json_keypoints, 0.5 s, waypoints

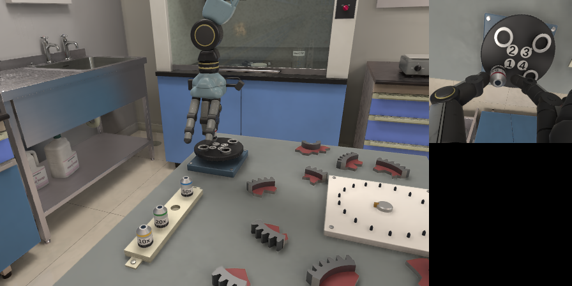R 687 -306 99, 0 0 -100, 5 100 0, 36, tips 0 -31 176, 30 125 157, 0 28 178, -30 124 157. Camera 463 552 428, 22 -89 -39, -97 -23 -3
{"arm": {"points": [687.4, -306.2, 219.3, 685.6, -334.1, 99.3, 688.2, -278.4, 99.3], "thumb": [0.0, -30.8, 175.6], "index": [30.3, 124.7, 156.8], "middle": [0.0, 28.3, 177.6], "ring": [-30.3, 124.5, 157.0]}}

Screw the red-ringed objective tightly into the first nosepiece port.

{"arm": {"points": [686.9, -306.2, 215.9, 708.9, -322.5, 95.8, 664.0, -289.8, 96.0], "thumb": [0.0, -30.4, 175.5], "index": [30.3, 124.0, 157.2], "middle": [0.0, 28.8, 177.5], "ring": [-30.3, 124.3, 157.2]}}
